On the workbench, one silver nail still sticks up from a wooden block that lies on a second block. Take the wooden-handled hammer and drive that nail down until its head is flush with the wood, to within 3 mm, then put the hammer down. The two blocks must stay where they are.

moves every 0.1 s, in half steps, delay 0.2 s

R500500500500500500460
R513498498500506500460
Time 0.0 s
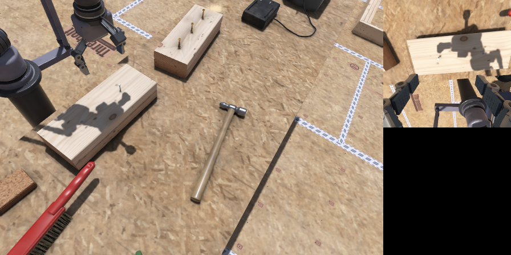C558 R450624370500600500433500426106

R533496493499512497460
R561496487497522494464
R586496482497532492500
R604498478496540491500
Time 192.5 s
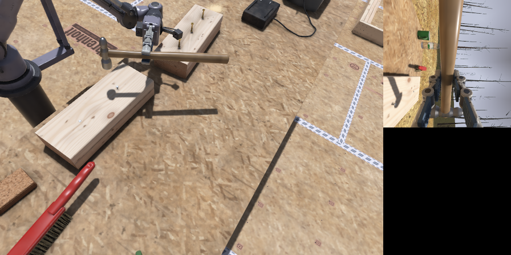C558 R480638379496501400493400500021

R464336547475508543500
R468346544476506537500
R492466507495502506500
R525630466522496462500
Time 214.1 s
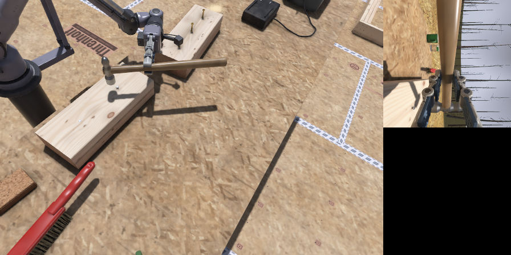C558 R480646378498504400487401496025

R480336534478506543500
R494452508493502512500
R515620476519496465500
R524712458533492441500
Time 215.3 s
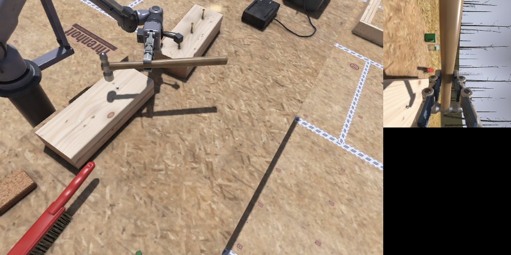C558 R480646378498504400486401496024

R480322539475508548500
R490420515
R510590481513496475500
R526720455534492439500
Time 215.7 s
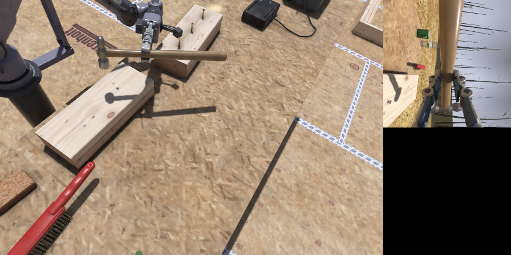C558 R477623383495492400510401507022

R510594481513498475500
R482368526483508541500
R478318538478508550500
R485406519489506526500
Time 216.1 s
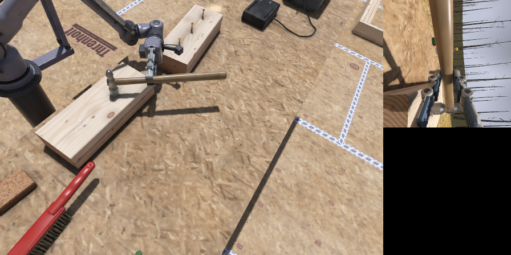C558 R479634381497496400499400504023

R507574486513500480500
R525718457536494440500
R519636465526494455500
R499438502500498500500
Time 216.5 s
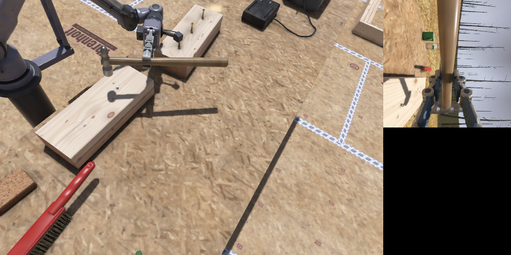C558 R480644379497505400489401496024

R493374517490500515500
R497430510495500509500
R499480502
hold
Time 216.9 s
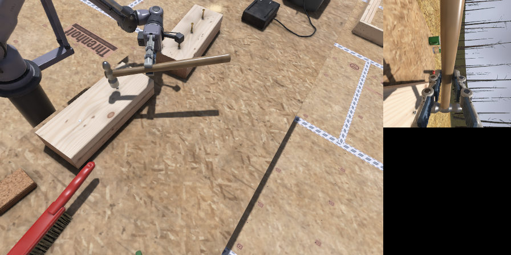C558 R480632379497504400491400496022

hold
R500498500498500504500
R499484506494502511500
R496444525482504529500
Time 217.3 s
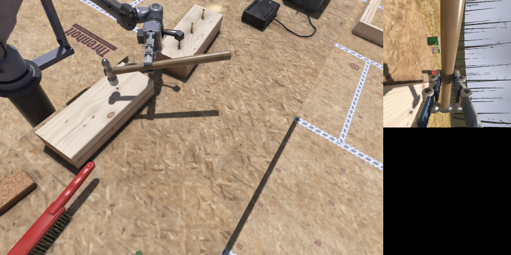C558 R480632379498503400491400497022

R495460531483504527500
R508608502510500481500
R517694477529496450500
R503524495503500495500
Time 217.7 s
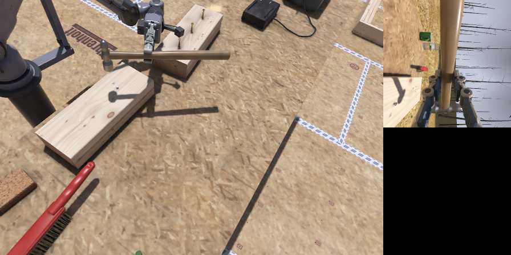C558 R479628383496496400502400504022

R485338524477506544500
R483334525477506540500
R494454503494502511500
R513626480520496466500
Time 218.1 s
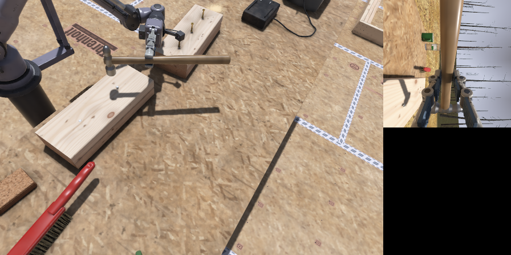C558 R479623384495492400509401507022

R521716468533492441500
R504548493507498488500
R483344523477506544500
R482328526477506544500
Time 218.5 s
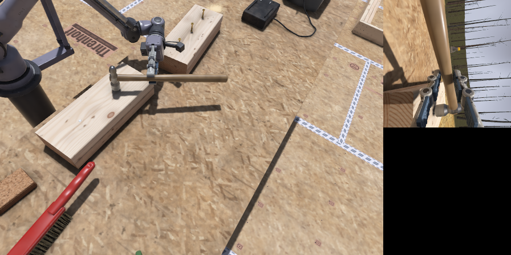C558 R482648380498505400486401495028

R494436508492504516500
R511608483516498470500
R519720467534494439500
R506572489510498481500
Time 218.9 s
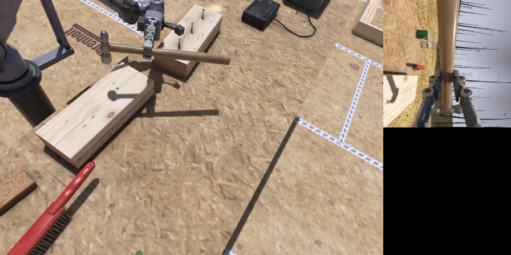C558 R480632383495498400499400502021

R484352521478504543500
R482322526474506545500
hold
R510590485513496475500
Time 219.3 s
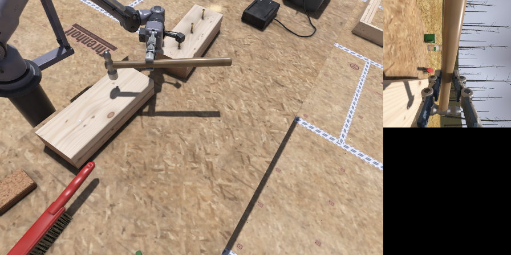C558 R479624384495494400507400506022

R521720468533492441500
R507592486513498475500
R485368519480506537500
R481316528472506549500
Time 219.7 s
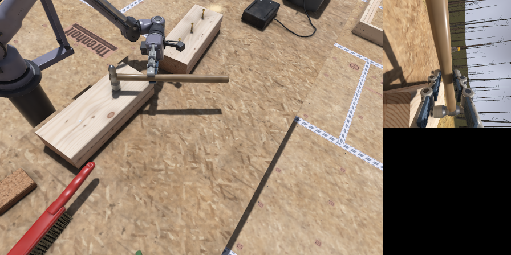C558 R482648380498507400485401494029

R489404512484504526500
R508572489510498481500
R521720468534492439500
R516640474526494455500
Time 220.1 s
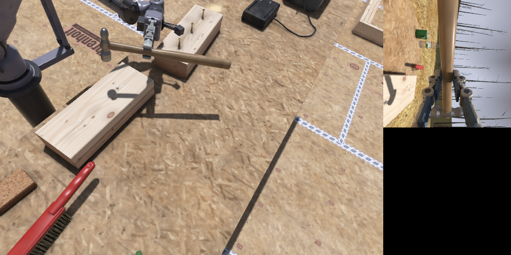C558 R480629383495497400502400503022

R500436500502500501500
R496372512492500516500
R496430507495500509500
R497480501496500503500
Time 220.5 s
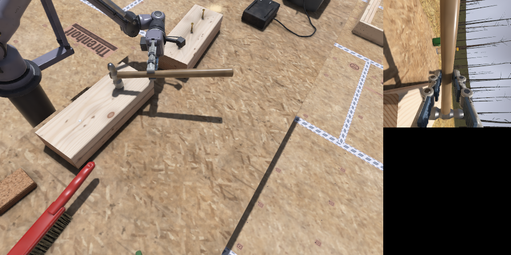C558 R481634381498504400489401496022

hold
hold
R496500491505500503500
R487500477512500504500
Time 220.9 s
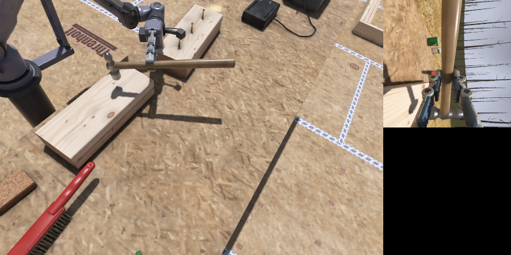C558 R481631381498503400490401497022

R476502460522498505500
R467508447531498505500
R462516439537500506500
R463526438542502506500
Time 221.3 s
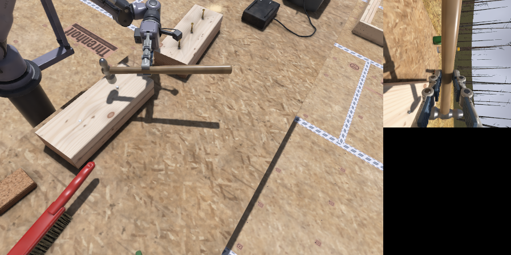C558 R477632375499516401491402484022

R467530442543504504500
R472532447544506503500
R475528453544508503500
R479524458542508502500
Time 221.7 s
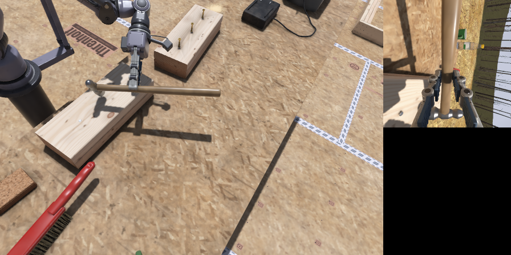C558 R469639360496550414492414450022

R486518463542508502500
R488512467542508502500
R492510473541508499500
R494510481542510497500
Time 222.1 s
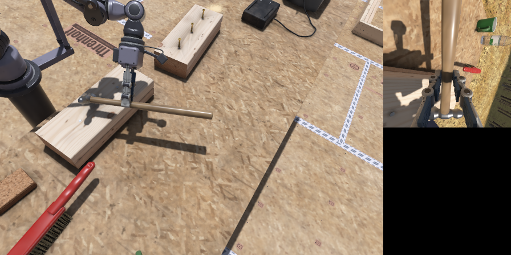C558 R465644351491575435488434425022

R497512485542510497500
R497514485542508497500
R498518486542508497500
R498520487541508495500
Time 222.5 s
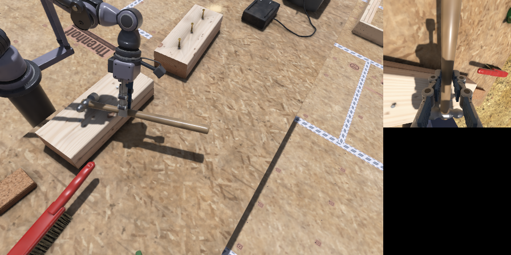C558 R464647348490591460482458411022

R497520489539506494500
R498520490537504494500
R499518493530504495500
R499512497521504495500
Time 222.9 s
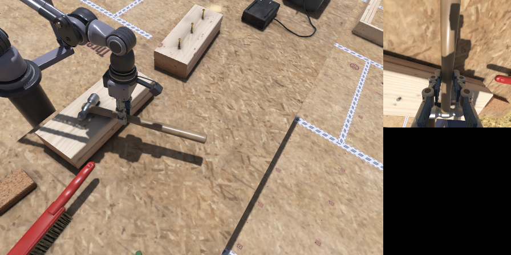C558 R464652345492600494476493403022

R498506499514502496500
hold
hold
hold
